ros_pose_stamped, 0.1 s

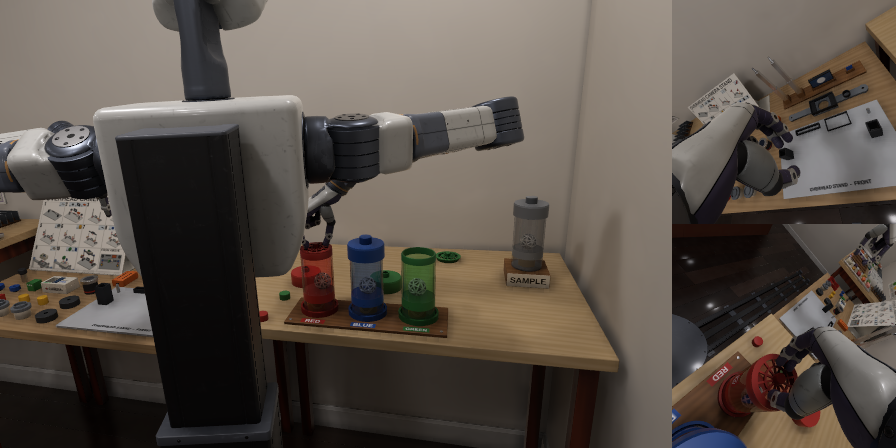R 359 -140 1012, 0 0 -100, 0 100 0, 33, tips 15 24 124, 23 71 125, 6 72 125, -10 41 59, -22 41 54. L 467 390 1093, 1 0 -100, -100 0 -1, 32, tips 15 -24 124, 24 -70 125, 6 -70 125, -10 -40 66, -22 -39 60. Base. Camera -709 -190 1391, 95 0 -30, -2 -100 -5
right_pose: {position: {x: 0.3593, y: -0.1400, z: 1.0117}, orientation: {x: -0.001, y: 1.000, z: 0.000, w: 0.000}}
right_gripper: {position: 0.0327}
right_thumb: {thumb_x: 0.0151, thumb_y: 0.0236, thumb_z: 0.1243}
right_index: {index_x: 0.0232, index_y: 0.0706, index_z: 0.1252}
right_middle: {middle_x: 0.0057, middle_y: 0.0721, middle_z: 0.1251}
right_ring: {ring_x: -0.0101, ring_y: 0.0406, ring_z: 0.0589}
right_little: {little_x: -0.0218, little_y: 0.0405, little_z: 0.0540}
left_pose: {position: {x: 0.4667, y: 0.3900, z: 1.0931}, orientation: {x: -0.706, y: 0.708, z: -0.004, w: 0.004}}
left_gripper: {position: 0.0316}
left_thumb: {thumb_x: 0.0148, thumb_y: -0.0235, thumb_z: 0.1240}
left_index: {index_x: 0.0237, index_y: -0.0700, index_z: 0.1254}
left_middle: {middle_x: 0.0062, middle_y: -0.0702, middle_z: 0.1253}
left_ring: {ring_x: -0.0103, ring_y: -0.0400, ring_z: 0.0658}
left_little: {little_x: -0.0218, little_y: -0.0387, little_z: 0.0598}
base: {forward: 0.0000, left: 0.0000, turn_left: 0.000}

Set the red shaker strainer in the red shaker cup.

right_pose: {position: {x: 0.3633, y: -0.1448, z: 1.0242}, orientation: {x: 0.014, y: 1.000, z: 0.000, w: 0.001}}
right_gripper: {position: 0.0365}
right_thumb: {thumb_x: 0.0147, thumb_y: 0.0204, thumb_z: 0.1243}
right_index: {index_x: 0.0232, index_y: 0.0717, index_z: 0.1251}
right_middle: {middle_x: 0.0062, middle_y: 0.0716, middle_z: 0.1251}
right_ring: {ring_x: -0.0101, ring_y: 0.0410, ring_z: 0.0623}
right_little: {little_x: -0.0210, little_y: 0.0393, little_z: 0.0582}
left_gripper: {position: 0.0314}
left_thumb: {thumb_x: 0.0150, thumb_y: -0.0239, thumb_z: 0.1240}
left_index: {index_x: 0.0237, index_y: -0.0704, index_z: 0.1250}
left_middle: {middle_x: 0.0061, middle_y: -0.0709, middle_z: 0.1253}
left_ring: {ring_x: -0.0104, ring_y: -0.0399, ring_z: 0.0657}
left_little: {little_x: -0.0215, little_y: -0.0387, little_z: 0.0599}
